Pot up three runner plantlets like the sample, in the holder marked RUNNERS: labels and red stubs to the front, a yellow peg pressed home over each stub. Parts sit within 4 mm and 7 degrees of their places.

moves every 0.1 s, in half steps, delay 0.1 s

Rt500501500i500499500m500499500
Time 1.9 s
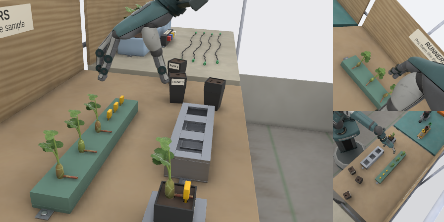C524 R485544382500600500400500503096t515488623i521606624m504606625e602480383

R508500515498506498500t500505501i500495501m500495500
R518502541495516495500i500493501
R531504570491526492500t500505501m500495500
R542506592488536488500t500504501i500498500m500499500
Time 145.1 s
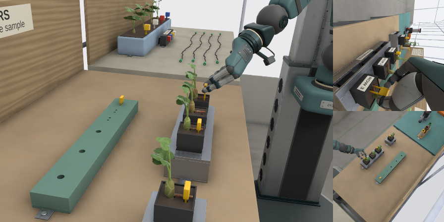C524 R528562426430569518479504402013t515527624i515564626m507545562e631474485

Ri500502500m500498507
Rm500499507
hold
hold
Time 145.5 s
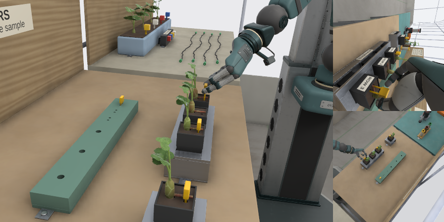C524 R528562426430569518479504402017t515524624i515569626m507543570e631474485

R500488500m500501502
R500476500t500504501i500494500
R501476504498502498500
R503484507497504495500t500505500i500494500
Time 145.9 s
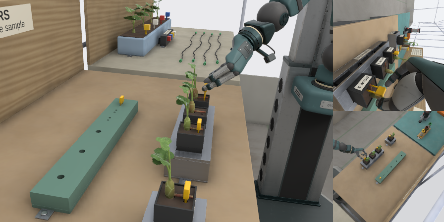C524 R528560426430569518479504402016t515525624i515568626m507544574e632474486

R501490506t500506500i500494500
Rt500506500i501494500
R500500500500500500500t500505500i501493500
Rt500506500i501494500
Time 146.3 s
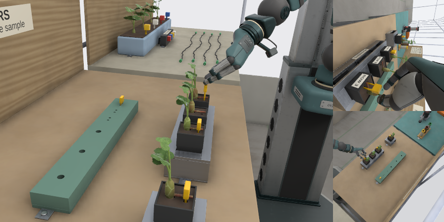C524 R529557427432571519477503403007t515531625i515561626m507544574e634474487

Rt500506500i501493500
Rt500506499
Rt500506499
R499500504t500504499i500496499
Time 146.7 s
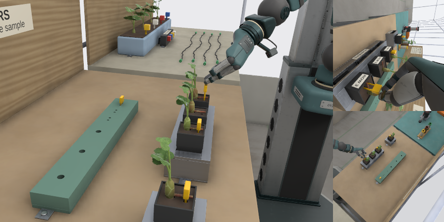C524 R529557427432571519477503403000t515539625i517552626m507544574e634474487

R501502508500502500500t501509497i502490496m500500498
R501506506t500504499i500494498m500500497
R502510502i500496499m500500497
R500512500i500496499m500500497
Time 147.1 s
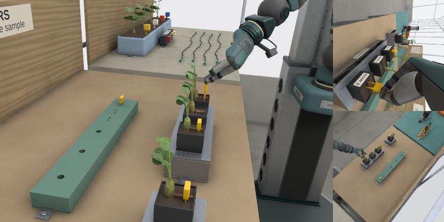C524 R529558428432571519476503403000t515540624i517551625m507544572e634474487

R500512500m500500497
R500514500
R498516500
R498518500
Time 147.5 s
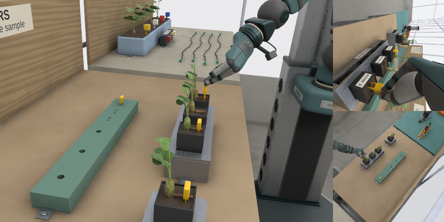C524 R529559428432570519476503403000t515540625i517551625m507544569e633474487

R498516500i501497499
R500516500
R498516498t501504498i501498499
Rt500503499i500501500m500500502
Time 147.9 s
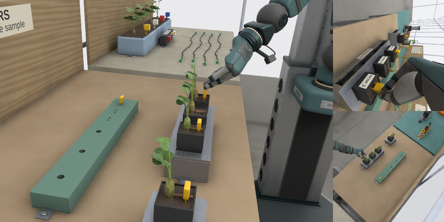C524 R529562428432571519476503403000t515539625i517550625m507544568e632474486

R500510500t500503499m500499503
Rt500504499m500500503
Rm500500502
hold
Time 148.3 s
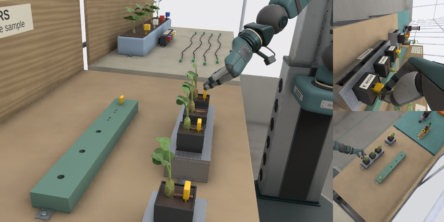C524 R529562428431570519476503403000t515538625i517549625m507543571e632474486

hold
Rm500500501
hold
Rt500504499
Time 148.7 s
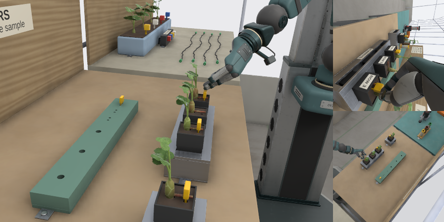C524 R529562428431570519476503403000t515538625i517549625m507544572e632474486

Ri500503501
hold
Rt500503499
Rt501504498i501501500
Rm500500499
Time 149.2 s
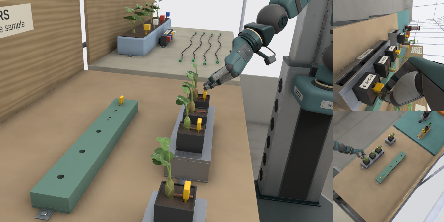C524 R529562428431570519476503403000t514538625i517550625m507544573e632474486

Rm500500498
Rt500505499i500501500
Rm500500498
hold
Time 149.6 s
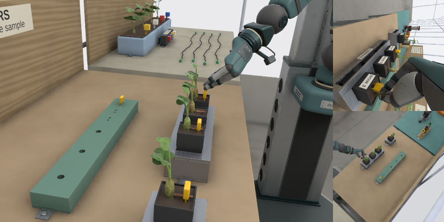C524 R529562428431570519476503403000t515538624i517549625m507544571e632474486

Rt500504498i500502500
Ri500503500
Rm500500501
Ri501501500m499500500
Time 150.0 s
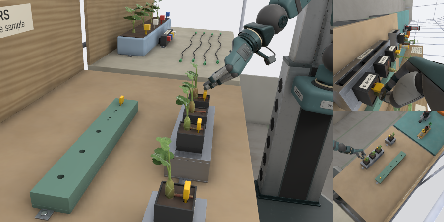C524 R529562428431570519476503403000t514538624i517549625m507544570e632474486

R500506500i501502500
R504496499t500499499i500507501m500500501
R512486498500498498500t500493500i499513502m500500503
R529476495500496500500t500485500i499518501m500500504
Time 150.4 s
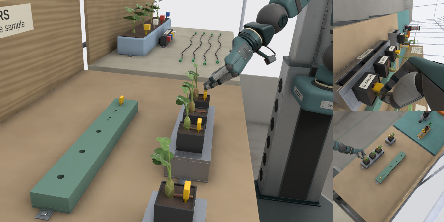C524 R529562428432571519476503403000t514537624i518550625m506544570e632474486

R536460492500494500500t500492500i498513500
R524432490t500489500i498515498
R492418485500498500500
R448436469t500495501i499507500
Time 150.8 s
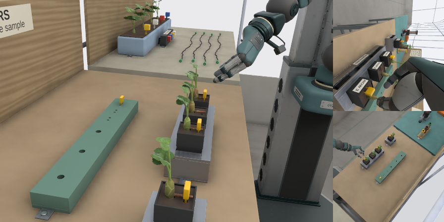C524 R535553426431571517479503402014t514526624i516566626m506544574e639472490

R410464453500502502500t501499500
R393486446t501501500
R393496446499502504500
R393500446
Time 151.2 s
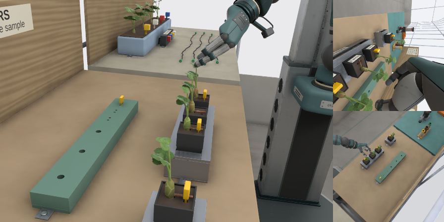C524 R519543417431570517479503402022t515521624i515573626m506544574e629476483

R393502446499502506500
R393502446
R394502444
R394504444499500506500
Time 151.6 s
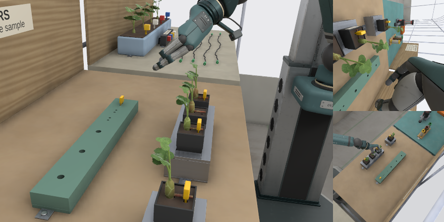C524 R496543406430569518477502403022t515522624i515573626m506544574e610487472

R403512450t500501501
R425526462497500504500
R450530474497500504500t500501500
R476518488
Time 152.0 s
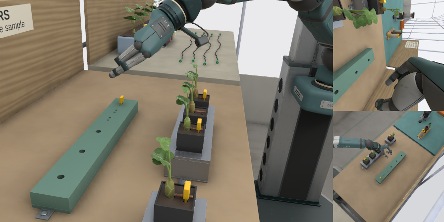C524 R476546396429568518477502403021t515522625i515573626m506544574e592508462

hold
hold
hold
R500502500 B498500500
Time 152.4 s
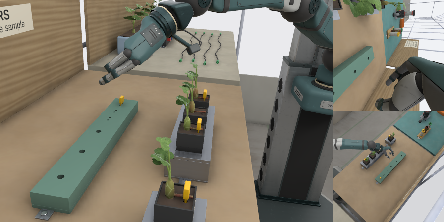C524 R473548394428567518477501403021t515523624i515573626m506544574e589513460

B489500499
B474500497
B460500496
B449500495
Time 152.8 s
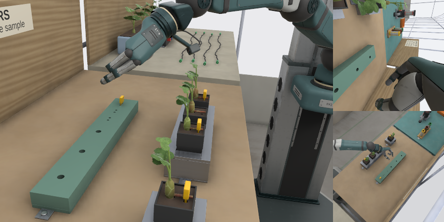C524 R473548399428567518477501403021t515523624i515573626m506544574e590513465

B443500494
B441500494
B445500494
B452500495
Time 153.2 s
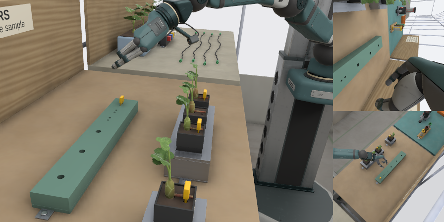C524 R475548426428567519475501403021t515523624i515573626m506544574e593513490

B462500496
B476500497
hold
hold
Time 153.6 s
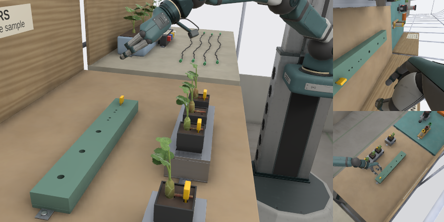C524 R476548445428567520474501403021t515523624i515573626m506544574e595513507

hold
hold
hold
hold
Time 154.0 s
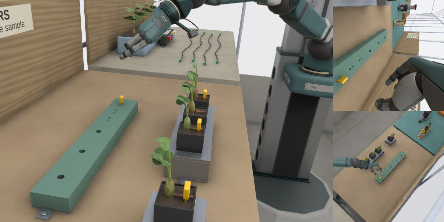C524 R476548445429567520474501403021t515523624i515573626m506544574e595513507

R500528500
R500558500
R499586496
R501594496
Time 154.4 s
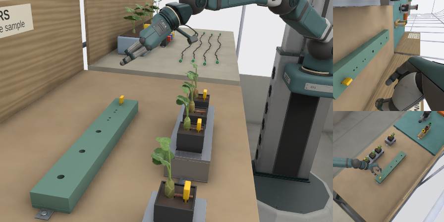C524 R476554445429567520474501403021t515523624i515573626m506544574e595513507

R500584498
R500562498
R500534498
R500510500
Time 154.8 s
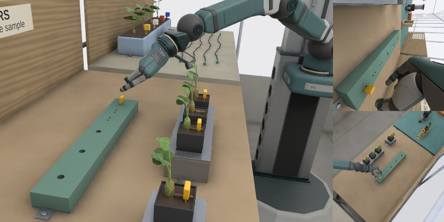C524 R476572444428567520474501403021t515523624i515573626m506544574e594517506

hold
hold
R496518499
R492536499
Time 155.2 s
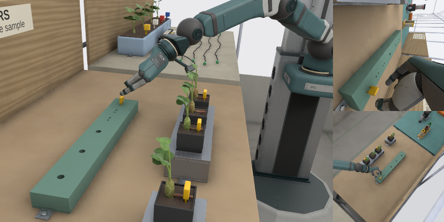C524 R476573444428567520474501403021t515523624i515573626m506544574e593517506

R486538502500502500500
R481526503
R488512502
hold
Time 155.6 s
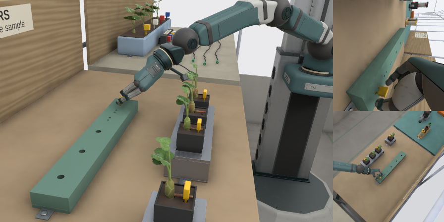C524 R473580444429567520473501404021t515523624i515573626m506544574e591523505

R500498500500500500500
hold
hold
Rt500504500i500496500
R502500500
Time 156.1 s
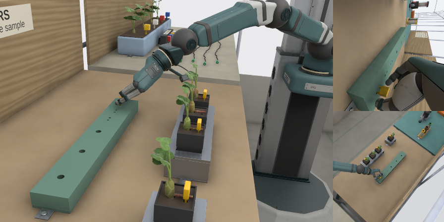C524 R473580444429567521473501404021t515523624i515573626m506544574e590524505

Rt500504500i500496500
Rt500503500i500496500
Rt500503500i500495500
Rt500503500
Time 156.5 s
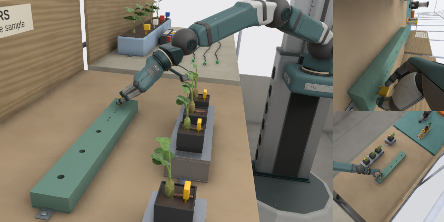C524 R473581444429567520473501404014t515527624i515569626m506544574e590523505

Rt500503500i500495500
Rt500503500i500495500
Rt499503500i500495500
Rt500501500i500497499
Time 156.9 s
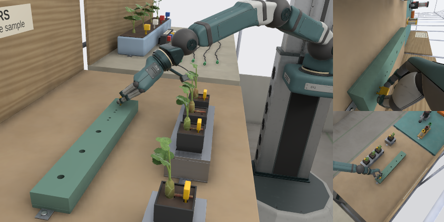C524 R473581444429567520473501404008t515530624i515564626m506544574e590523505

Rt500505498i501494497m500500498
Rt501509497i502490496m500500497
R500496500t501510497i502490497m500500497
R500478500m500500497
